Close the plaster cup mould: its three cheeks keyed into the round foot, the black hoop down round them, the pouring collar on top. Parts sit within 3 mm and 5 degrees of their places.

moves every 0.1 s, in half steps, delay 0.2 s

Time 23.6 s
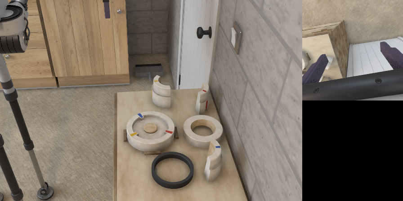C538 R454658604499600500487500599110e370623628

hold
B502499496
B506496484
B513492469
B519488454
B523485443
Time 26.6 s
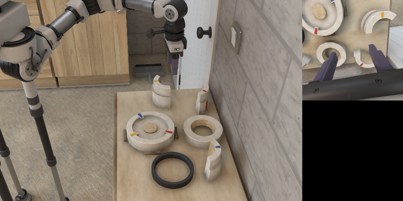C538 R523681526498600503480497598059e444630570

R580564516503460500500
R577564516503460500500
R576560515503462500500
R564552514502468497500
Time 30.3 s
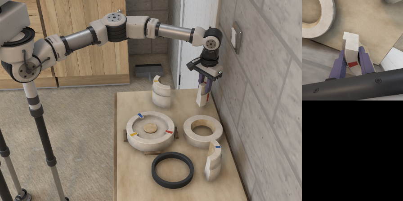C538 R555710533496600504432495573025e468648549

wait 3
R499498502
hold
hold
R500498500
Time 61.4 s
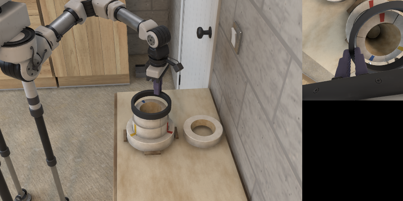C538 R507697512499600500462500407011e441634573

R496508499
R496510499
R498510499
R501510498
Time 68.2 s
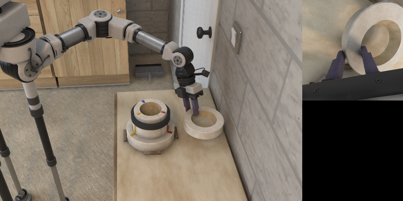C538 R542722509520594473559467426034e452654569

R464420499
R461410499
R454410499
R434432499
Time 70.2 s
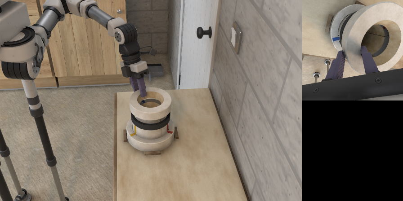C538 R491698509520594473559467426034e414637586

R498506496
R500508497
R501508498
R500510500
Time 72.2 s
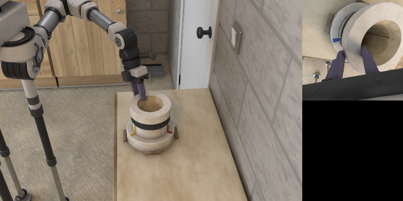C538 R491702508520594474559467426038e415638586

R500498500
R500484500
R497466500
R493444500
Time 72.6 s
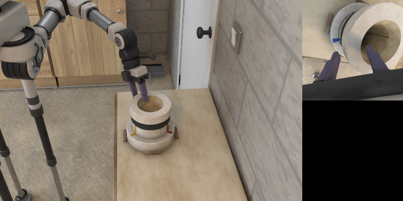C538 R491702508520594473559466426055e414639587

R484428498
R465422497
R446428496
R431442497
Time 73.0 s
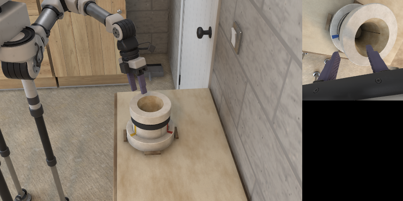C538 R489691508520594473559466426055e412634586

R425458495
R435476495
R454488496
R477496498
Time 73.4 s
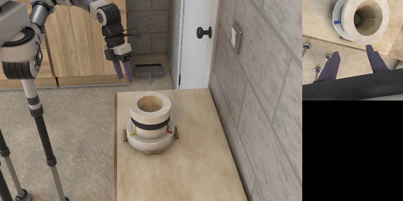C538 R474678507521594473559466426055e397629586

hold
hold
R500500500
hold
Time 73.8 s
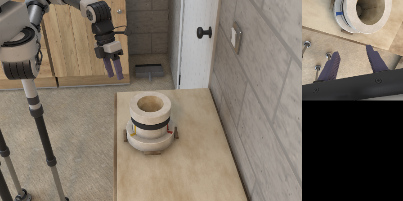C538 R470677507520594473559467426055e394629587

hold
hold
hold
hold
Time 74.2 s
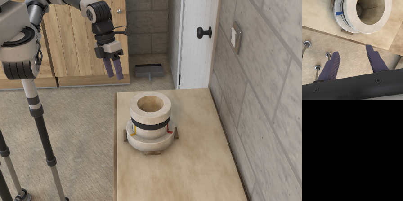C538 R470677507520594473559467426055e394629587

hold
hold
hold
hold
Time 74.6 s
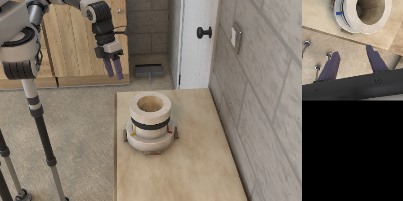C538 R470677507520594473559467426055e394629587

done
